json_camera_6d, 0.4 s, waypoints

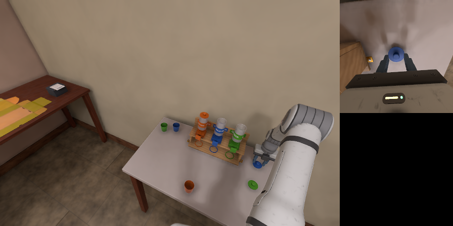R 532 294 921, 0 77 64, 89 29 -34, 42. Base. Camera 856, 0 -76 -65
{"arm": {"position": [0.532, 0.294, 0.921], "rotation": [0.449, -0.571, 0.687, 0.893, 0.291, -0.342], "gripper": 0.042}, "base": [0.000, 0.000, 0.000]}

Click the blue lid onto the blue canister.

{"arm": {"position": [0.532, 0.302, 0.928], "rotation": [0.449, -0.573, 0.685, 0.893, 0.291, -0.343], "gripper": 0.042}, "base": [0.000, 0.000, 0.000]}
